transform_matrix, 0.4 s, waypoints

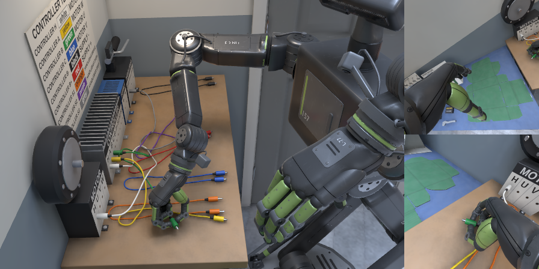R 473 37 878, -9 41 -91, 98 20 -1, 1, tips 18 34 106, 20 57 107, 7 43 68, -9 40 59, -21 40 54. L 330 334 1232, 0 0 -100, -100 0 0, 96, tips 15 12 123, 21 -106 124, 4 -106 125, -13 -107 122, -28 -104 102. Base. Camera 540 620 1634, -19 -76 -63, -96 26 -2
right matrix: -0.174 0.981 -0.091 0.473 0.891 0.196 0.410 0.037 0.420 -0.010 -0.908 0.878; gripper: 0.001; thumb: 0.018 0.034 0.106; index: 0.020 0.057 0.107; middle: 0.007 0.043 0.068; ring: -0.009 0.040 0.059; little: -0.021 0.040 0.054
left matrix: 0.001 -1.000 -0.002 0.330 -1.000 -0.001 -0.003 0.334 0.003 0.002 -1.000 1.232; gripper: 0.096; thumb: 0.015 0.012 0.123; index: 0.021 -0.106 0.124; middle: 0.004 -0.106 0.125; ring: -0.013 -0.107 0.122; little: -0.028 -0.104 0.102
base: 0.000 0.000 0.000

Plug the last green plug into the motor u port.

right matrix: 0.287 0.958 -0.009 0.489 0.864 -0.254 0.434 0.026 0.414 -0.132 -0.901 0.914; gripper: 0.000; thumb: 0.019 0.047 0.099; index: 0.021 0.043 0.100; middle: 0.007 0.044 0.064; ring: -0.009 0.041 0.057; little: -0.021 0.041 0.052
left matrix: 0.001 -1.000 0.000 0.329 -1.000 -0.001 -0.003 0.334 0.003 0.000 -1.000 1.232
